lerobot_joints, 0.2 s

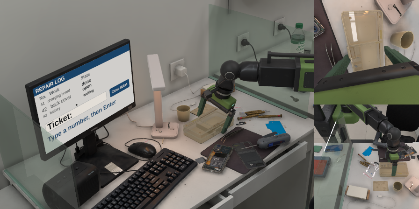R joints 53 97 -10 -74 120, 430 -574 34, 3 -32 -95, 14 -94 32, 110. Torso joints 536. Camera 1571 524 1010, -54 -68 -49, -76 65 -5
{"j1.pos": 53.0, "j2.pos": 97.5, "j3.pos": -9.9, "j4.pos": -74.2, "j5.pos": 119.8, "grip.pos": 100, "t1.pos": 536.4}

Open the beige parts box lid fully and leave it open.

{"j1.pos": 53.2, "j2.pos": 104.6, "j3.pos": -9.2, "j4.pos": -75.5, "j5.pos": 119.3, "grip.pos": 100, "t1.pos": 536.4}
